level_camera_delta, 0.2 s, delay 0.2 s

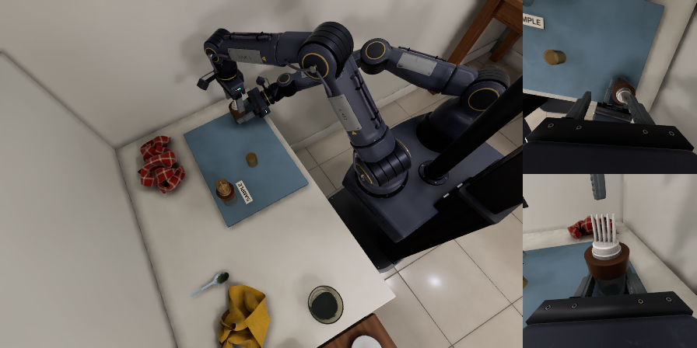R -171 823 663, -89 29 -35, -36 0 93, 51. L -160 703 624, -1 100 -1, -57 0 82, 68. Base. Camera 1667, -8 90 44, 100 9 0

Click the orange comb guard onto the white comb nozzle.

R500500500500500500489 L529531396500534499488 B500500500
